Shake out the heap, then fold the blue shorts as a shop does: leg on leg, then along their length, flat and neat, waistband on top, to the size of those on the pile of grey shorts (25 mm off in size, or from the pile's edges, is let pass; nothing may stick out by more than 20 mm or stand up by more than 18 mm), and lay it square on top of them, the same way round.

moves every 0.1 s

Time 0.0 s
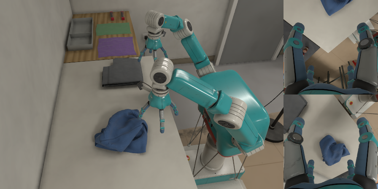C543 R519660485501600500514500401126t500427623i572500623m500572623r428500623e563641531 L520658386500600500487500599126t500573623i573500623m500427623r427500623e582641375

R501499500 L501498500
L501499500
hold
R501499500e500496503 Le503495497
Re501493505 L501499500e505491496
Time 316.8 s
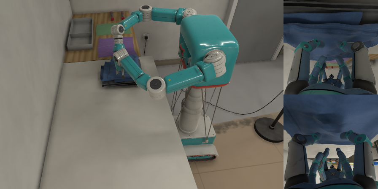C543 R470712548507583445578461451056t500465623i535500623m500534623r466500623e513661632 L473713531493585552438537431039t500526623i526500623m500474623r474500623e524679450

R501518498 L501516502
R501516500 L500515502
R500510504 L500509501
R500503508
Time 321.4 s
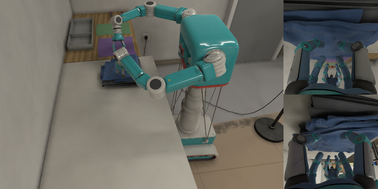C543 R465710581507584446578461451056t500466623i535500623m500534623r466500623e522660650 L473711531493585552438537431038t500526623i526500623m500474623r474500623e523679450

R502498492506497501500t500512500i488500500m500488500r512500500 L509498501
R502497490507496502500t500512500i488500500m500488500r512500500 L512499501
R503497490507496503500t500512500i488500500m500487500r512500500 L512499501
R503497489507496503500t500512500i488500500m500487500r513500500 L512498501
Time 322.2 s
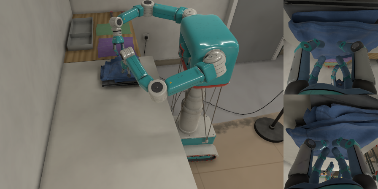C543 R467709572507593465585476454010t500488621i512500621m500511621r489500621e516654640 L482710532493585552438537431038t500526623i526500623m500474623r474500623e525681446

R503497487509495503500t500514492i481500488m500480487r520500487 L512498501
R503497487509495503500t500500501i500500501m500501501r499500501 L512498501
R503498486509495503500t500503499i495500498m500494497r506500497 L512498501
R503498486509495503500t500497502i502500502m500501502r498500502 L512499502
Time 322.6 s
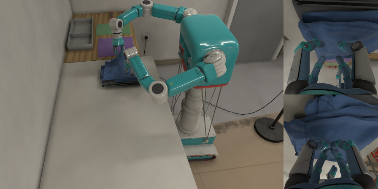C543 R467709567505597478590486458004t500491621i508500621m500508621r492500621e514651632 L487710532493585552438537431038t500526623i526500623m500474623r474500623e526681444

R502498486509495503500t500500501i500500501m500499500r501500500 L511499502
R503498487509495503500t500497502i504500503m500504502r495500503 L511498501
R503498486508496503500r496500502 L510498501
R503499486507497503500t500498501 L509500501
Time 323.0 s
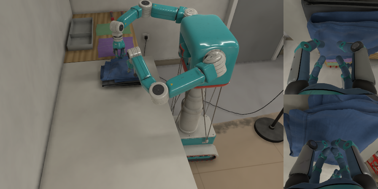C543 R468709561502600491593495463008t500489623i511500623m500510622r489500622e511649623 L491710533493585552438537431038t500526623i526500623m500474623r474500623e527682443

R503503486505497502500m500502501 L508501501
R503507486503498501500 L506504501
R503511487 L505506502
R502513489 L504508502
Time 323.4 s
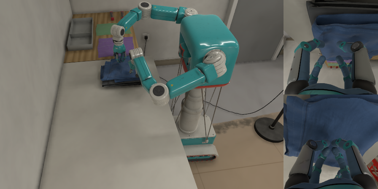C543 R469712555501600496594498466010t500488623i511500623m500512623r488500623e510650616 L494712533493585552438537431038t500526623i526500623m500474623r474500623e527683442

R502513491 L503509502
R502513495 L503509502
R501514498 L503508501
R501514500 L503508501
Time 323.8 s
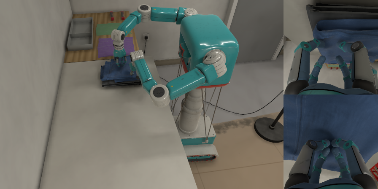C543 R469719553501600496594498466010t500488623i511500623m500512623r488500623e510653613 L495717534493585552438537431038t500526623i526500623m500474623r474500623e528686443

R501513501 L502508502
R501507501 L502505501
hold
hold
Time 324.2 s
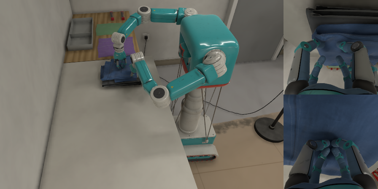C543 R469722553501600496594498466010t500488623i511500623m500512623r488500623e510655613 L495719534493585552438537431038t500526623i526500623m500474623r474500623e529687443

Ri501500500
hold
Li499500500
Rt500490500i511500500m500510500r491500500
Rt500479499i518500500m500521500r483500500
Rt500471499i525500500m500529499r478500501
Rt500474497i524500499m500527498r481500500 Li501500500
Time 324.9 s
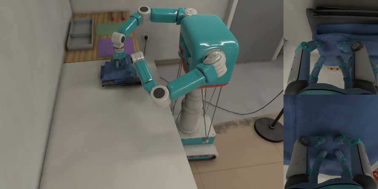C543 R469722553501600496594498466043t500471622i525500623m500527623r476500623e510655614 L495719534493585552438537431038t500526623i525500623m500474623r474500623e529687443

Rt500482498i519500499m500521498r485500500
Ri514500499m500513498r489500499
Rt500508500i487500497m500488498r514500496
Rt500525496i465500489m500465491r534500487
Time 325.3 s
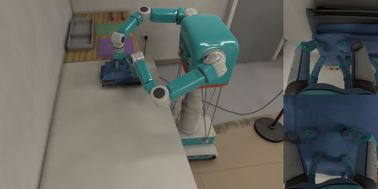C543 R469722553501600496594498466075t500455621i540500621m500544621r465500622e510655614 L495719534493585552438537431038t500526623i526500623m500474623r474500623e529687443

Rt500536490i453500478m500452481r545500476
Ri464500481m500463483r534500480
Rt500514496i484500494m500482494r515500494
Rt500479510i526500512m500524511r468500514
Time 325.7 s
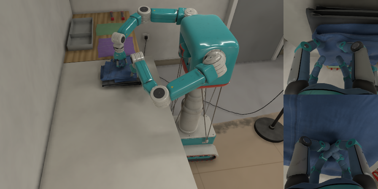C543 R469722553501600496594498466006t500489612i506500611m500508612r497500611e510655614 L495719534493585552438537431038t500526623i526500623m500474623r474500623e529687443

Rt500478510i529500512m500526511
Rt500480507
hold
Rt500495501i507500501
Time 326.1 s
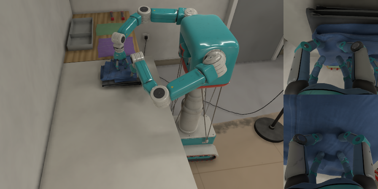C543 R469722553501600496594498466052t500467623i532500623m500532623r468500623e510655613 L495719534493585552438537431038t500526623i526500623m500474623r474500623e529687443

R500496500r496500500
R500490501i504500501m500502501r496500500
R501484501
R501481502t500501500i500500501m500501500r499500500
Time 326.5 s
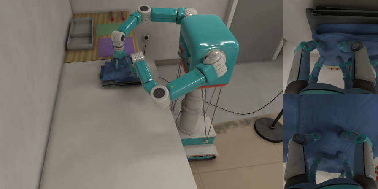C543 R469719553501600496594498466057t500464623i536500623m500535623r464500623e510654614 L495719534493585552438537431038t500526623i526500623m500474623r474500623e529687443

R501482502499500500500i499500500r501500500
R503486501497501499500r502500500e501492506
R506490501495503499500e502494512
R509492502492505498500
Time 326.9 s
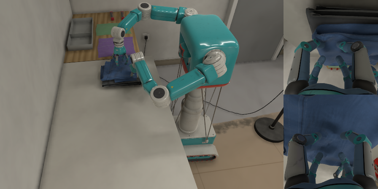C543 R470713554501600492593496464056t500465623i535500624m500535623r465500623e510650617 L495719534493585552438537431038t500526623i526500623m500474623r474500623e529687443

R511494502491505497500i499500500
R513495502490505497500
R515496502490506496500
R517496503489506496500
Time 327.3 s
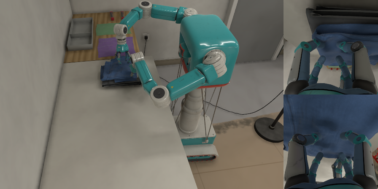C543 R475711554505597478589486458056t500465623i535500624m500535623r465500623e512651627 L495719534493585552438537431038t500526623i526500623m500474623r474500623e529687443

R518496503489506496500
R517496502489506497500
R517496502490506497500
R517497502490505497500
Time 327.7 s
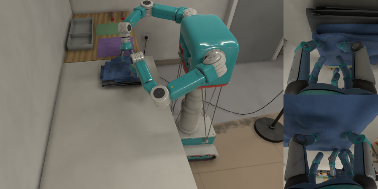C543 R483710555507592462584474453056t500465623i534500624m500535623r465500623e515654637 L495719534493585552438537431038t500526623i526500623m500474623r474500623e529687443

R516497502490505497500
R515497502490506496500
R513499502491505497500
R511503500493503498500
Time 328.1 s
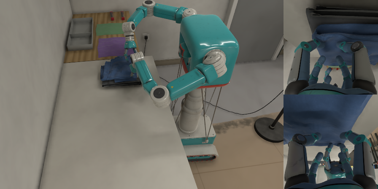C543 R489709555507585448579464451056t500465623i534500624m500535623r465500623e519657646 L495719534493585552438537431038t500526623i526500623m500474623r474500623e529687443

R508508499
R506512499
R506515498
R505516498500500500500
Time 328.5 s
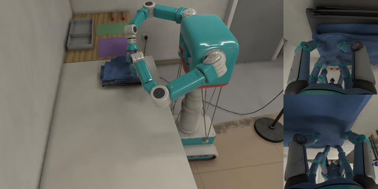C543 R492715554507584446578461451056t500465623i534500624m500535623r465500623e520660647 L495719534493585552438537431038t500526623i526500623m500474623r474500623e529687443

R504514500
R502507504
R500501508
R499499510
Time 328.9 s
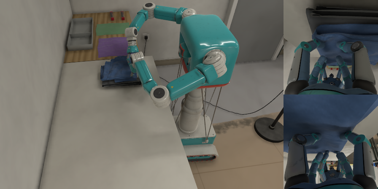C543 R492719556508584446578461451056t500466623i534500623m500535623r465500623e521662648 L495719534493585552438537431038t500526623i526500623m500474623r474500623e529687443

R499499509
R500499505
Ri501500499
Ri502500499
hold
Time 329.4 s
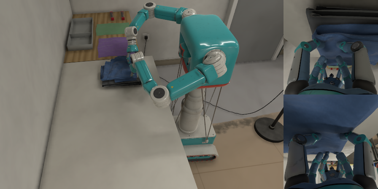C543 R492719558508584446578461451056t500466623i534500622m500535623r465500623e522662650 L495719534493585552438537431038t500526623i526500623m500474623r474500623e529687443

R501499502i502500500
R500499506
R499498510i501500501
R499498512
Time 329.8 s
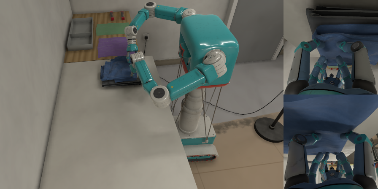C543 R491719561507584446578461451056t500466623i535500623m500535623r465500623e523662651 L495719534493585552438537431038t500526623i526500623m500474623r474500623e529687443

R499499512i501500501
R499499513
R499499513t500499500
R499499513
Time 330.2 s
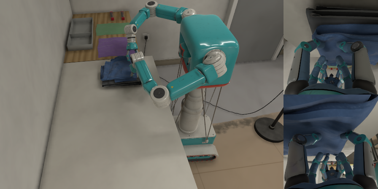C543 R491719566507584446578461451056t500466623i535500623m500535623r465500623e525662655 L495719534493585552438537431038t500526623i526500623m500474623r474500623e529687443

R499499513
R499499514
R499500514
R499500514
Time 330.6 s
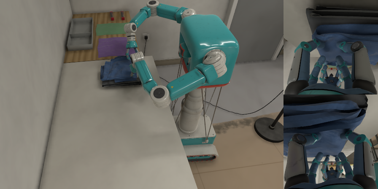C543 R490719572507584446578461451056t500465623i535500623m500535623r465500623e528661658 L495719534493585552438537431038t500526623i526500623m500474623r474500623e529687443

R499499514i499500500
R498499514t500501500i500500499
R499499514i500500499
R499500513i501500500
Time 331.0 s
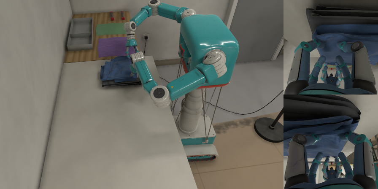C543 R489719578507584446578461451055t500466623i533500622m500535623r465500623e531661662 L495719534493585552438537431038t500526623i526500623m500474623r474500623e529687443

R499498512
R499494509t500499500
R500491507
R500488504i502500501
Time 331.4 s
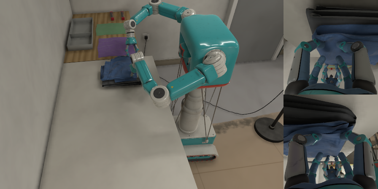C543 R489717582507584446578461451055t500466623i534500623m500535623r465500623e532660664 L495719534493585552438537431038t500526623i526500623m500474623r474500623e529687443

R500487502t500498501
R501486501t500499500i501500500
R501487500i499500500 L501496500
R501488500 L501491500
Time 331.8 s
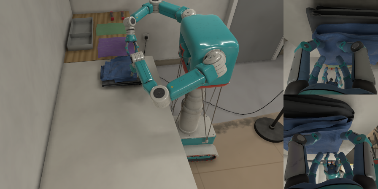C543 R488712582507584446578462451056t500465623i535500623m500535623r465500623e533658664 L495718534493585552438537431038t500526623i526500623m500474623r474500623e529687443

R501488500 L501484500
R501488500 L501477498
R501490500 L501477497
L501486498
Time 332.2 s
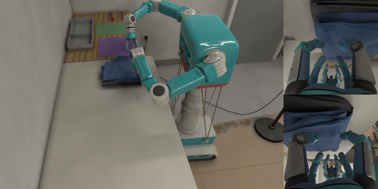C543 R488708582507584446578462451056t500465623i534500623m500535623r465500623e533656664 L495710534493585552438537431038t500526623i526500623m500474623r474500623e527683442

hold
hold
R499496499501498502500t500498500i503500500m500503500r497500500 L500496498498502502500t500502500i502500500m500498500r498500500
R497494499502496505500t500489500i512500500m500511500r489500500 L499493497496503504500t500511500i511500500m500490500r490500500
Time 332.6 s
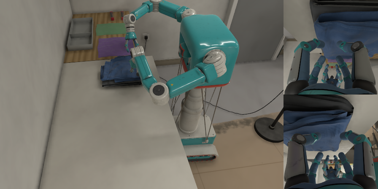C543 R488707582507585447580464452059t500464623i535500623m500536623r464500623e533656664 L495709533492586550436535431040t500527623i527500623m500473623r473500623e527682442

R495493500503495507500t500481500i520500500m500519500r481500500 L499492496495505505500t500519500i519500500m500482500r481500500
R496493500504495507500t500476500i525500500m500525500r475500500 L499493496494505505500t500525500i525500500m500475500r475500500
R496492500505495507500t500473500i528500500m500528500r472500500 L499492496494505506500t500526500i527500500m500472500r472500500
R495492500504495507500t500480500i521500499m500522500r478500500 L498491495494506506500t500527499i528500499m500471499r471500499
